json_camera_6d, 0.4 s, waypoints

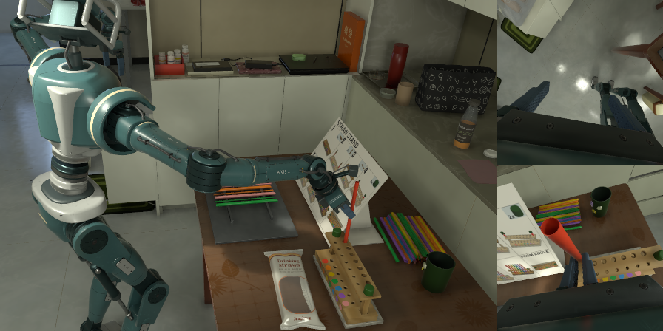R 288 134 1328, 59 62 52, 20 51 -84, 10. L -547 -396 1891, -4 85 52, 66 42 -62, 110. Base. Camera 1766, 4 -85 -52
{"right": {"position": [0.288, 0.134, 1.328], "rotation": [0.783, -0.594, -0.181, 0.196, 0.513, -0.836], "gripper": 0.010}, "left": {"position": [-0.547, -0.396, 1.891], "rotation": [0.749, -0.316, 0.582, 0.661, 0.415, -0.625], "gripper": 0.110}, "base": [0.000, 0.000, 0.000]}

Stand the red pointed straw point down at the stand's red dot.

{"right": {"position": [0.286, 0.168, 1.348], "rotation": [0.782, -0.596, -0.182, 0.195, 0.513, -0.836], "gripper": 0.007}, "left": {"position": [-0.547, -0.396, 1.891], "rotation": [0.749, -0.316, 0.583, 0.661, 0.416, -0.625], "gripper": 0.110}, "base": [0.000, 0.000, 0.000]}
